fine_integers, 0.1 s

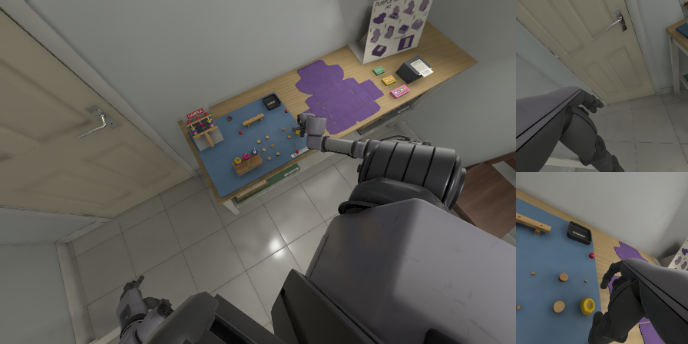R 263 -606 862, 0 0 -100, 50 -86 0, 25, tips 15 19 109, 23 74 110, 5 43 74, -11 40 66, -27 38 59. L 390 290 1015, 0 0 -100, -100 0 0, 96, tips 15 12 123, 26 -105 124, 5 -106 125, -16 -106 122, -40 -102 103. Base. Camera 187 -45 1710, 16 -27 -95, -86 -51 0
26298,-60592,86238,-30303,-8168,20,2456,1522,1909,10856,2336,7398,11019,500,4331,7402,-1133,4026,6565,-2704,3759,5927,39014,28992,101501,-22215,22212,-1,9600,1501,1198,12308,2592,-10543,12443,500,-10620,12530,-1612,-10637,12167,-3973,-10203,10318,0,0,0

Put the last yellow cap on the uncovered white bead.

26203,-60766,86043,-30316,-8193,50,2493,1533,1829,10855,2360,7400,11015,500,4332,7412,-1151,4013,6489,-2710,3770,5910,39013,28996,101501,-22220,22211,0,9600,1500,1194,12310,2592,-10540,12445,500,-10616,12531,-1612,-10637,12167,-3972,-10202,10319,9,-1,0
